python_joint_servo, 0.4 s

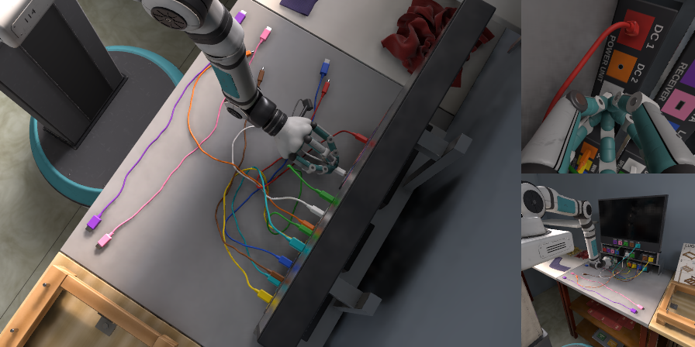R joints -13 91 81 15 -64 34, 734 102 43, 95 -1 -31, 24 -59 77, 3, tips 0 -12 145, 9 -4 144, 6 7 144, -5 6 144, -15 -1 146. Torso joints 875. Base. Camera 748 -244 1274, -11 19 -98, 85 53 1
arm.servo_j([-0.235, 1.587, 1.418, 0.261, -1.124, 0.595])
arm.gripper.move(0.003)
arm.move_thumb(0.000, -0.012, 0.145)
arm.move_index(0.009, -0.004, 0.144)
arm.move_middle(0.006, 0.007, 0.144)
arm.move_ring(-0.005, 0.006, 0.144)
arm.move_little(-0.015, -0.001, 0.146)
torso.move(0.875)
base.move(0.000, 0.000, 0.000)

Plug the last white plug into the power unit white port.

arm.servo_j([-0.235, 1.587, 1.418, 0.259, -1.124, 0.595])
arm.gripper.move(0.000)
arm.move_thumb(0.000, -0.008, 0.143)
arm.move_index(0.004, -0.001, 0.142)
arm.move_middle(0.001, 0.002, 0.142)
arm.move_ring(-0.001, 0.002, 0.141)
arm.move_little(-0.004, -0.001, 0.142)
